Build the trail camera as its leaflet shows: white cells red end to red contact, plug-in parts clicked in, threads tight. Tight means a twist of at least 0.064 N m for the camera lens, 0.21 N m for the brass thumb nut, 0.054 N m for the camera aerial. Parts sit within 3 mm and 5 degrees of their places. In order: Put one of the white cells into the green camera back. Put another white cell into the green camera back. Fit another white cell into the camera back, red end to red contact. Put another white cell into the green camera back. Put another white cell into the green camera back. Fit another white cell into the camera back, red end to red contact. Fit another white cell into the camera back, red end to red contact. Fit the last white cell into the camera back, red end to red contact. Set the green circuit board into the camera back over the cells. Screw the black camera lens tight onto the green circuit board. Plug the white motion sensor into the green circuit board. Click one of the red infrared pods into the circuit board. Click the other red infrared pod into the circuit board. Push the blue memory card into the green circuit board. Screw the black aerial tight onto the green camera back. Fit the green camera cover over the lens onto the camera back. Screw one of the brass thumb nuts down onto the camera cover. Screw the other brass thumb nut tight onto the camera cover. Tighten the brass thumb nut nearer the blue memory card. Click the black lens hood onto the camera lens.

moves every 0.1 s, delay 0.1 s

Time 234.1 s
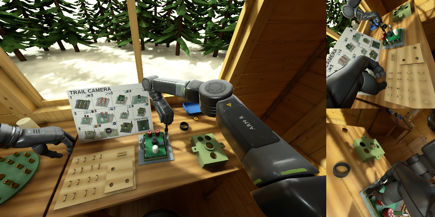C541 R507617358500600500563499422008t515530624i515563626m507543574r490541565l479539559e543555326 L410602305500600500426500432013t515467625i524439626m507439626r490459566l478461559e363558219

Rt500503500i500495500
R501499499500500500500i500499500
Rt500503500
Rt500501500i501495499
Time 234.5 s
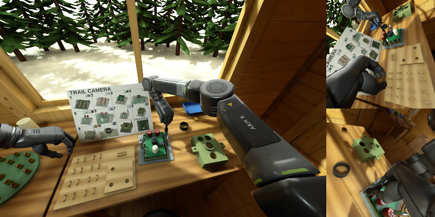C541 R507616358500600500562500422002t515534624i516559626m507543574r490541565l479539559e544555326 L410602305499600500426500432013t515467625i524439626m507439626r490459566l478461559e363558219

R501499500500503500500t500505498i501490497m500500499r500500499l500500499
R501499499500514500500t500509497i502485495m500500497r500500497l500500497
R501499499500528500500t501510497i503485495l501500497e506504500
R501499500501543501500t501510497m500500497r500500497
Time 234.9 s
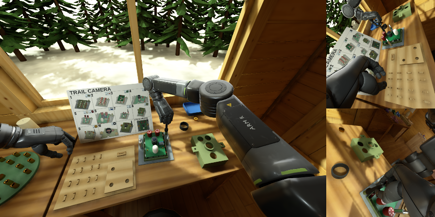C541 R507616358501600500556500417001t515535624i516558626m507544573r490541564l479539558e544556326 L410602305500600500426500432013t515467625i524439626m507439626r490459566l478461559e363558219

R501499500501553501500m500500497r500500497l501501498e530503503
R501499500500557500500m500500497l500500498
R501499500500558500500t502510497i501487495m500500497r499500497l500500498e550500499
R501499500500558501500m500500497l500500498
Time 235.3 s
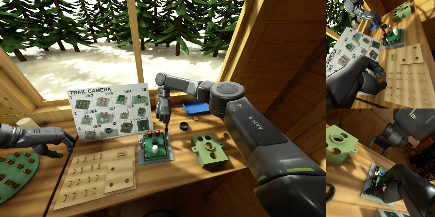C541 R506617358501600500488501401000t515535624i517558626m507544569r491541561l479540555e555558327 L410602305500600500426500432013t515467625i524439626m507439626r490459566l478461559e363558219

R502499499500558501500m500500497r500501497l500501498e561496490
R502499499500558501500
R501499499501558501500m500500497r500501498l500501498e553487483
R501499499501553501500
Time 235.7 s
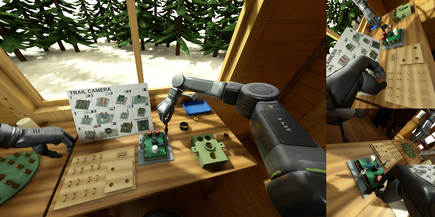C541 R506617358501600500424501435000t515535624i516557626m507544566r490541558l479540553e579556323 L410602305500600500426500432013t515467625i524439626m507439626r490459566l478461559e363558219

R501499499501550501500
R501499499500543501500t502511496i502488496m500501499r499502499l500501499e520475488
R501499498500534501500
R501499499500528500500
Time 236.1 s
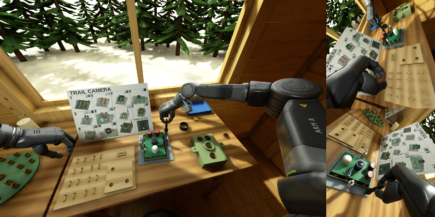C541 R506617358501600500401501513001t515535624i516557626m507544563r490542556l478541551e592548317 L410602305500600500426500432013t515467625i524439626m507439626r490459566l478461559e363558219

R500499499500527500500e494467495
R501499498500526500500
R501499498500525500500e489477498
R501500498500525500500e498497500
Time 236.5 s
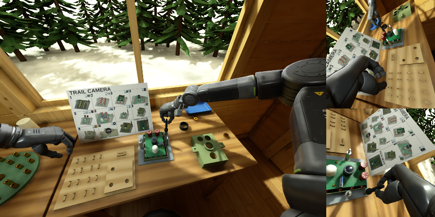C541 R506617358500600500414500551001t514535624i516557626m507545563r489543556l478542551e590534315 L410602305499600500426500432013t515467625i524439626m507439626r490459566l478461559e363558219

R500499498500525500500t504511497e502512503
R501499499500525500500e505520504
R500500499500532500500e501530508
R500500499500544500500e489528512 Le500500499
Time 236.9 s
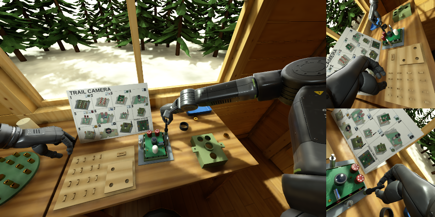C541 R506617358500600500437500577001t514535624i516557626m507545563r489543556l478542551e590537315 L410602305499600500426500432013t515467625i524439626m507439626r490459566l478461559e363558219

R501499499500553500500
R500499499500557500500
R500500499500559500500e449503517
R500500499499559499500e446501514
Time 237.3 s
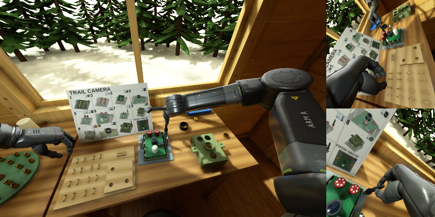C541 R506617358499600500503500600001t515535624i516557626m507545563r489543556l478542551e581544321 L410602305499600500426499432013t515467625i524439626m507439626r490459566l478461559e363558219

R500499499499558499500e448501510
R500499499499559499500
R500500499499559499500t505512496e454506504
R500500498499559500500e455496500
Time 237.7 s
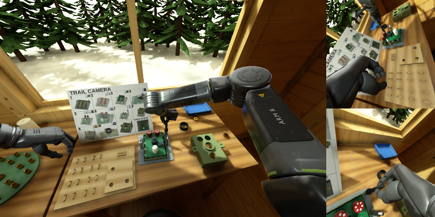C541 R507617359499600500577500564001t514535624i516557626m507545563r489543556l478542551e561546326 L410602305499600500426500432013t515467625i524439626m507439626r490459566l478461559e363558219

R500499499500557500500
R500499499499555500500e471508499
R500500499498547500500e474501497
R500499499499527500500
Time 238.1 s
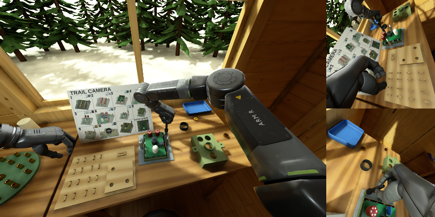C541 R507617359500600501599500487001t515536624i516558626m507545563r489543556l478542551e546547326 L410602305499600500426500432013t515467625i524439626m507439626r490459566l478461559e363558219

R500499499499509501500e494498499
hold
hold
Rt503506498i501491497
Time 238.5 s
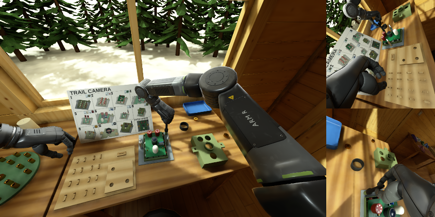C541 R507617359500600501593500464001t516536623i516558626m507545563r489543556l478542551e542545325 L410602305499600500426500432013t515467625i524439626m507439626r490459566l478461559e363558219

R500499499499497501500t500502500i500498500
R500499499499489501500t500499500i500501500
R500500499499479500500t500499500i500501500
R501500498499467500500t500498500i500501500
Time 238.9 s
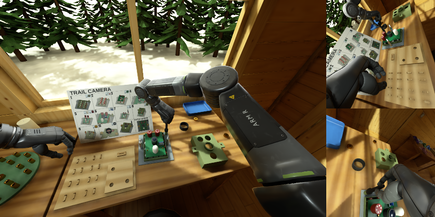C541 R507617359500600501595500470002t516535624i516560627m507545563r489543556l478542551e543544325 L410602305500600500426500432013t515467625i524439626m507439626r490459566l478461559e363558219

R501499498500460500500t500497500i500502500e513483498
R501500498503457501500t500493500i500508499m500500502r500499502l500499501
R502501498505456502500t500492501m500497504r501496504l501498505e525479496
R503503498506456503500i499506499m500500505r500499505l500499504
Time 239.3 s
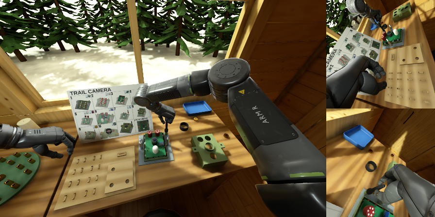C541 R506618359500600502597500525008t515531624i516563626m507545563r490543556l478542551e549539324 L410603305500600500426500432013t515467625i524439626m507439626r490459566l478461559e363558219

R503504498506456504500i499502500m499500506r500499503l501498504
R502506498505456506500m499500506r500501504l501499504e546501497
R503508499504456507500m500500502r500501504l501499504e552511496
R503509500503456507500m500500502r500501503e555517493
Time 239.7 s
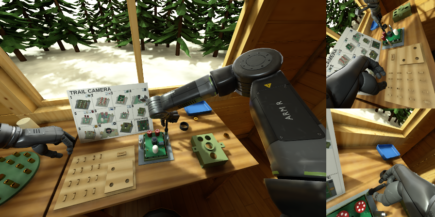C541 R507619358490599507561500579016t515525625i515569626m506543571r490541562l478539556e564534323 L410602305500600500426500432013t515467625i524439626m507439626r490459566l478461559e363558219

R503510500502455507500m500500502r500500502e558524489
R502511501501455507500m500500502l500500501e554524486
R502511502500456505500m500500502r500499501e543521486
R502510502500460503500r500499501e523508490
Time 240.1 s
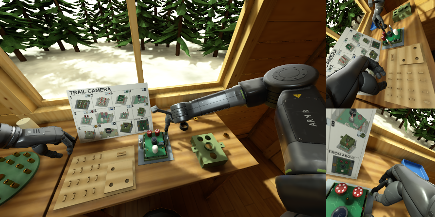C541 R506624358478598499500501600016t515525625i515569626m506543573r490541565l479539559e587542318 L410602305500600500426500432013t515467625i524439626m507439626r490459566l478461559e363558219

R501510502500463502500
R500507503500469501500
R500504503500477501500
R500503502500482501500e493494502
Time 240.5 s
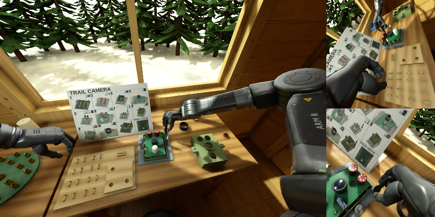C541 R506628358480597487448501585016t515525625i515569626m506543574r490540566l478539560e591541316 L410602305499600500426500432013t515467625i524439626m507439626r490459566l478461559e363558219

R500503502501484500500
R500503501501484500500
R500503500500481500500e515539499
R501505500500476500500e513551499
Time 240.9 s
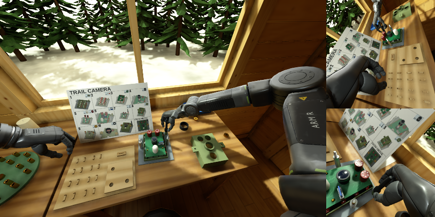C541 R506629359484597483428500570016t515525625i515569626m506543574r490540566l478539560e591544317 L410602305500600500426500432013t515467625i524439626m507439626r490459566l478461559e363558219

R501506500500471500500e504551500
R501506500500466500500e491541504
R499505500500460501500e476530510
R498504500500457501500e464521514
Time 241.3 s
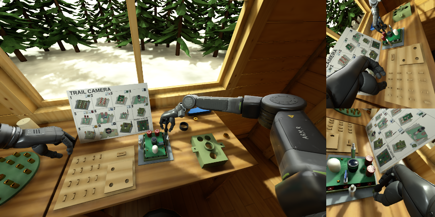C541 R507632359492597477406501535016t515525625i515569626m506543574r490540566l478539560e592564318 L410602305499600500426500432013t515467625i524439626m507439626r490459566l478461559e363558219

R497502499500455501500e455514515
R498501498501461500500
R500500498501478500500
R502499499
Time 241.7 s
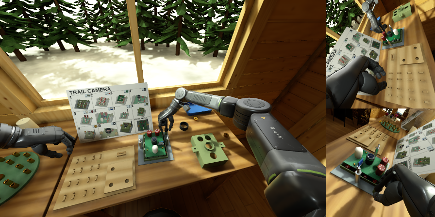C541 R506634358506597476403500475016t515525625i515569626m506543574r490540566l478539560e576570323 L410602305499600500426500432013t515467625i524439626m507439626r490459566l478461559e363558219

hold
R502499500500500500500
hold
hold
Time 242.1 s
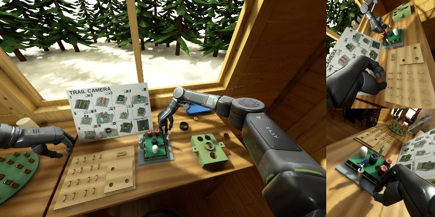C541 R506634358507597477405500470016t515525625i515569626m506543574r490540566l478539560e574570324 L410602305499600500426500432013t515467625i524439626m507439626r490459566l478461559e363558219

hold
Rt500503500i500497500
R501499499500501500500t499506500i500494500
Ri500494500
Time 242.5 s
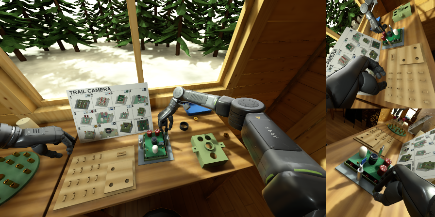C541 R506634358507597477405500470013t515527625i515568626m506543574r490540566l478539560e574570324 L410602305500600500426500432013t515467625i524439626m507439626r490459566l478461559e363558219

Rt500503500i501493500
Rt500500499i501493500
R501499499500502500500t500503499i500497499
R502499499500514500500t501510497i501493497m500500499r500500499l500500499
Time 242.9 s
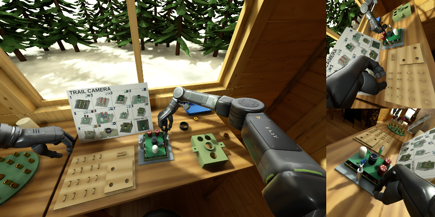C541 R506634358507597477404500471009t515528625i516561626m506543574r490540566l478539560e574570324 L410602305500600500426500432013t515467625i524439626m507439626r490459566l478461559e363558219

R503500499500528500500t502517496i502488496m500500497r500500497l501500497
R504499499501540500500t502519495i503485495e543489486
R504499499501545500500m500500497r500500497l501501497e541482485
R503499498500541500500i502484494m500500497r500500497l501501497e530480488
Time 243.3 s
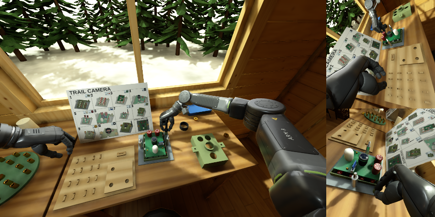C541 R506634358497597476401501515006t515532624i516562626m506543571r490540563l479539557e585569320 L410602305499600500426500432013t515467625i524439626m507439626r490459566l478461559e363558219

R502499498500536500500t502515495m500500497r500500497
R501499499500532500500t503515495m500500497r500500497l500500498e509468496
R501499499500528501500
R502499498500523500500t503516495m500500497r500501497l500500498
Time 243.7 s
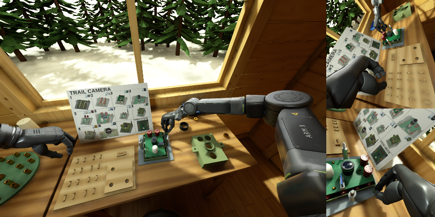C541 R507634359486597481421501562006t515531624i515561625m506544568r490540560l479540554e594559316 L410602305500600500426500432013t515467625i524439626m507439626r490459566l478461559e363558219

R501499497500521500500e501490499
R501499497500520500500m500500497l500501498e506508497
R501500497499524500500e511525495
R501500497499532500500m500501498r499501499l500501499e509536495
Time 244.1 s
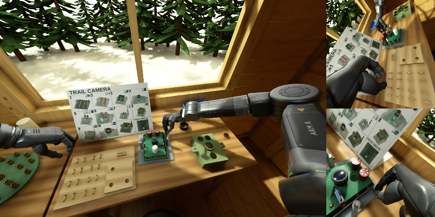C541 R507634358480597486443500582006t514532624i515562626m507544564r490541557l479540552e595553316 L410602305500600500426500432013t515467625i524439626m507439626r490459566l478461559e363558219

R501499498500540500500
R501499498501538500500
R500499498501534500500t504514496r500502499l500501500
R500499498500531500500
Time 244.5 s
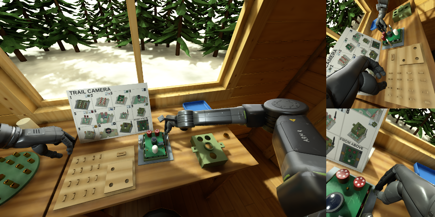C541 R507634358476597496486500599006t514532624i515562626m507545563r490542556l478541551e595565315 L410602305499600500426500432013t515467625i524439626m507439626r490459566l478461559e363558219

R500499498499530499500
R500499498499530499500e472506512
R500499498500530499500
R500499498500531499500
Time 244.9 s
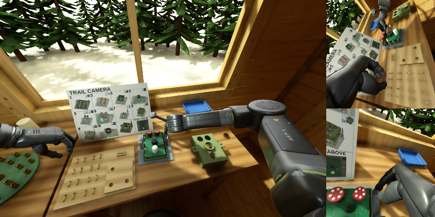C541 R507634358477597508535500594006t515532624i515562626m507545563r490543556l478542551e587569319 L410602305499600500426499432013t515467625i524439626m507439626r490459566l478461559e363558219

R499499498499530500500e468504510
R499499498499530500500
R501499499500494500500
hold
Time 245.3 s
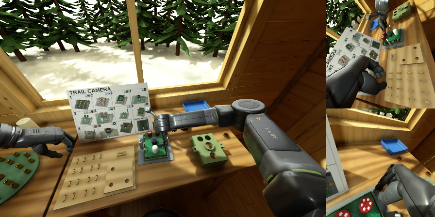C541 R506634358481597517567500574006t513533624i515563626m507545563r490543556l478542551e575571323 L410602305499600500426500432013t515467625i524439626m507439626r490459566l478461559e363558219

hold
hold
hold
Rt501510497i502488496
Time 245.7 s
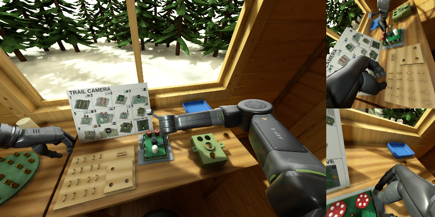C541 R507634358479597514554500584006t516532624i515562626m507545563r490543556l478542551e579571322 L410602305499600500426500432013t515467625i524439626m507439626r490459566l478461559e363558219

R501498499500501500500t500503499i500496499
R501494500t500499500i500501500
R500489500499500499500t500499500i500501500
R500481500t501498500i500501500
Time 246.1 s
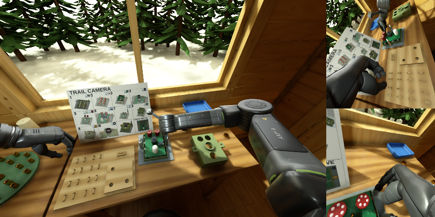C541 R507633358479597514555500584009t515530625i515564626m507545563r490543556l478542551e580571322 L410602305500600500426500432013t515467625i524439626m507439626r490459566l478461559e363558219

R501475499499500499500t501498500i500501500
R502472500497500495500t500495500i500504500m500500502r500499502l500499501
R500471501494500491500m500500504r500498503l501498503
R498472501492500487500m500499504r500498506l501498506
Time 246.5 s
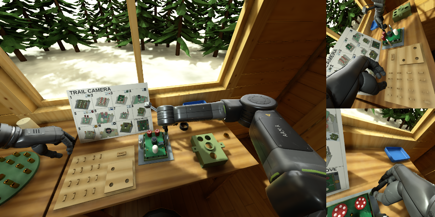C541 R507624358482598511555500584012t516528624i515566626m507544563r490543556l478542551e579566323 L410602305500600500426500432013t515467625i524439626m507439626r490459566l478461559e363558219

R498474501491500485500m500498505r500499504l500500504
R499478501493500490500m500498505l500500502
R501482500497500496500r500500502l500500502e495485501
R506478497500501499500m500500502e501476499
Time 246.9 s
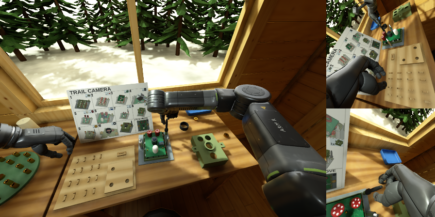C541 R506613358500600499555500584015t515525624i515569626m507542570r490541562l478540556e571559325 L410602305500600500426500432013t515467625i524439626m507439626r490459566l478461559e364558219

R512474494501503500500m500500502r500500502e508465496
R527482486500506500500r500500502l501500501e519465492
R543494479500509500500m500501502e532474488 Le499498500
R552506474500512500500r500500502e537483485 Le499500500
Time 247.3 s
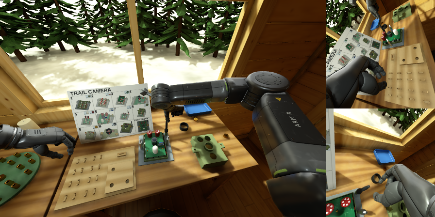C541 R514606354501600500560500580015t515525624i515569626m507542572r490541564l478540558e575547324 L410603306500600500426500432013t515467625i524439626m507439626r490459566l478461559e363558219

R554511473499513500500r500499501l500499501e538492484
R554513473499514500500m499501501r500499501e539501483
R553514474500514500500e540508481
R552515474500514500500e539511479
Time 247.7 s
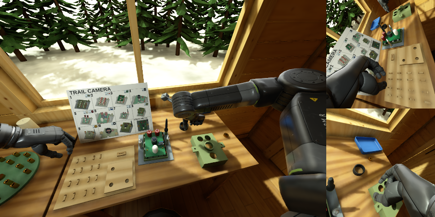C541 R536610343500600500574500567016t515525624i515569626m506543574r490540566l478539559e591543317 L410602305500600500426500432013t515467625i524439626m507439626r490459566l478461559e363557219

R551515475499513500500e539512476 Le501502500
R544516478499511500500
R535519482500508499500
R522519489500506499500
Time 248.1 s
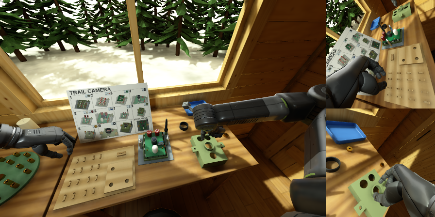C541 R556617333500600500585501553016t515525624i515569626m506543574r490540566l478539560e607548307 L410602305499600500426500432013t515467625i524439626m507439626r490459566l478461559e363558219

R511519495
R504511499
R501504500500501500500
hold
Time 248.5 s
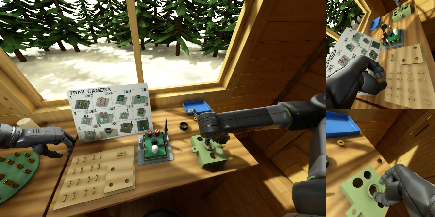C541 R560623331500600500587500550016t515525624i515569626m506543574r490540566l478539560e611552304 L410602305499600500426500432013t515467625i524439626m507439626r490459566l478461559e363558219

hold
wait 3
R500499501
hold
hold
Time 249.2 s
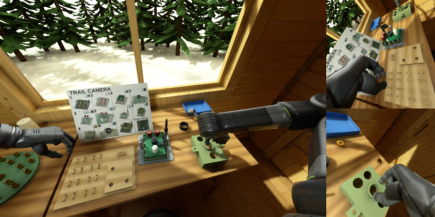C541 R560623331500600500587500549016t515525624i515569626m506543574r490540566l478539560e611552304 L410602305499600500426500432013t515467625i524439626m507439626r490459566l478461559e363558219

R500500500
hold
Rt500499500i500501500m500500501
Rt499491502i501510502m500501512
Rt499478502i501523501m499511532
Rt500469499i505528499m498540546
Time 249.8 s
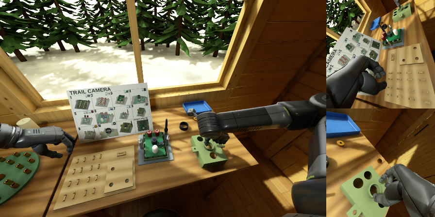C541 R560623331500600500587500549020t515523625i515573627m506543578r490540566l478539560e611552304 L410602305499600500426500432013t515467625i524439626m507439626r490459566l478461559e363558219

Rt501473497i504523497m500558536
Ri507514497m502544515
Rt500493498m502526501
hold
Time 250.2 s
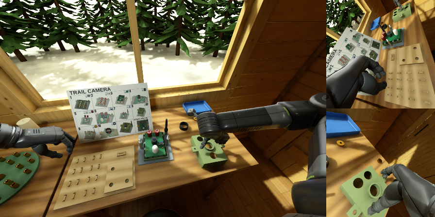C541 R560623331500600500587500549096t515489623i522604625m506599626r490540566l478539560e611552304 L410602305499600500426500432013t515467625i524439626m507439626r490459566l478461559e363558219

hold
hold
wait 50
R500500499500499500500t500510501i500495500m500494500
R501501499t500515501i500489500m500489500
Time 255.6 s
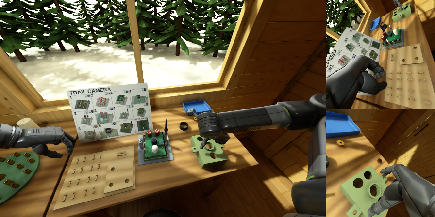C541 R560623331500600500587500549096t515488623i524604625m506606625r490540566l478539560e611552304 L410602305499600500426500432013t515467625i524439626m507439626r490459566l478461559e363558219

R501503499t500515501i500490500m500487500
R501504499t500513500i500494498m500487500
R501505499t500506500i500493499m500488500
R501506499t500505500i500495500m500495500
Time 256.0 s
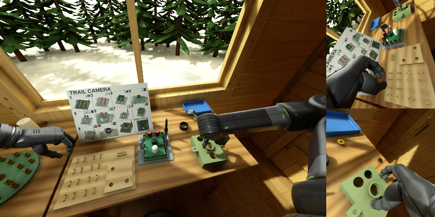C541 R560625331500600500587500550068t515507624i524591625m506589625r490540566l478539560e611553304 L410602305499600500426500432013t515467625i524439626m507439626r490459566l478461559e363558219

R501507499i500494500m500496500
R500508500t500505500i500498500m500499500
R500509500t500501500i500498500m500498500
R500509500t500504500i500497500m500498500
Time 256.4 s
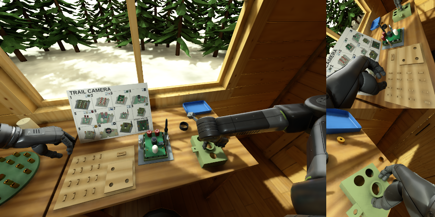C541 R560628330500600500587500550058t515511624i524585625m506584625r490540566l478539560e611554304 L410602305499600500426500432013t515467625i524439626m507439626r490459566l478461559e363558219

R501506500t500499500i500498500m500499500
Re498498501
hold
Rt500498500
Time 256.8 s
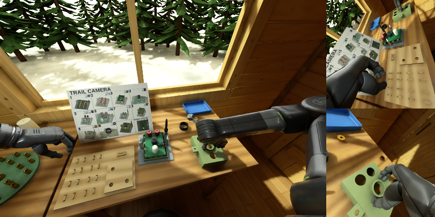C541 R561631330500600500587500550056t515511624i524583625m506583625r490540566l478539560e610555305 L410602305499600500426500432013t515467625i524439626m507439626r490459566l478461559e363558219

Rt500502500i500497500m500498500
Rt500505500i500495500m500495500
Ri500495500
Rt500505500i500495500m500495500
R500500500t500504500i500495500m500495500
